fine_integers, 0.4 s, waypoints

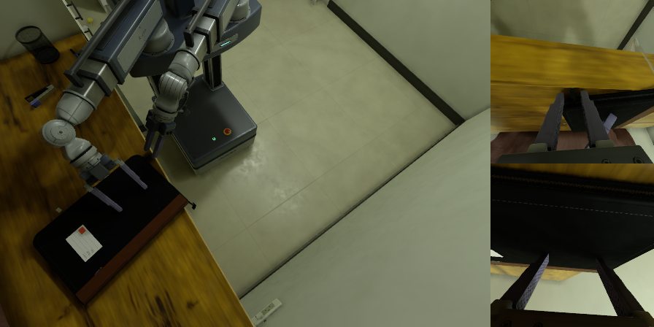R 513 -486 840, 68 18 -71, -25 97 0, 80. L 400 -373 824, 15 -61 -78, 97 25 0, 28. Camera 803 -333 1522, -26 26 -93, 56 83 7
51317,-48559,84025,-3030,23426,1244,8000,40043,-37263,82358,15678,20132,-5507,2792

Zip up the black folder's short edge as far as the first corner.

51341,-48577,83818,-3025,23526,1258,8000,40164,-37400,82279,15672,20123,-5519,2792
